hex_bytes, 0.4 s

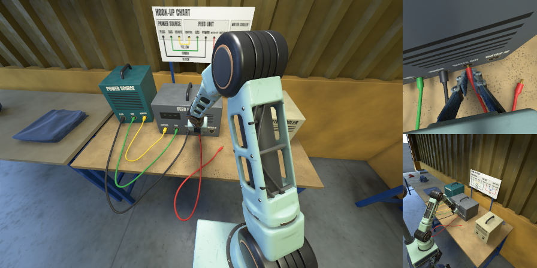R -11 590 577, 4 89 46, 100 0 -8, 15. Base. Camera 662, 0 72 69, 100 0 0

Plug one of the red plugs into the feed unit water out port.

8847FB845800800800FF8800800800
